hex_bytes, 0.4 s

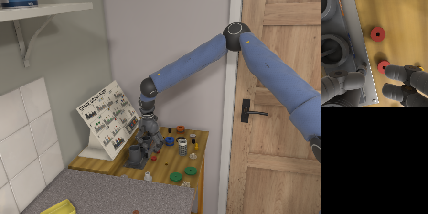R -84 734 1138, 0 100 -1, 85 0 -52, 25, tips 0 -25 159, 15 23 160, -15 23 160. Base. Camera 795, -2 40 92, 100 4 0

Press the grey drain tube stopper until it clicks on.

7FA8108AC800800800D52800800800800800800800800800800800800
